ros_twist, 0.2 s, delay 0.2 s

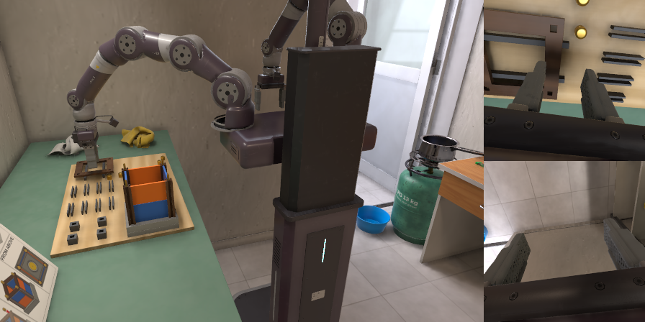R 345 -62 213, 0 0 -100, 0 100 0, 94. L 318 615 78, -1 -1 -100, -100 8 1, 46. Base. Camera -858 496 563, 86 -31 -41, -34 -94 1

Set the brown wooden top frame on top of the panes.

right_twist: {linear: {x: 0.000, y: 0.000, z: 0.000}, angular: {x: 0.00, y: 0.00, z: 0.00}}
right_gripper: {position: 0.094}
left_twist: {linear: {x: 0.008, y: 0.003, z: -0.014}, angular: {x: 0.00, y: 0.01, z: 0.04}}
left_gripper: {position: 0.046}
cmd_vel: {linear: {x: 0.000, y: 0.000}, angular: {z: 0.00}}
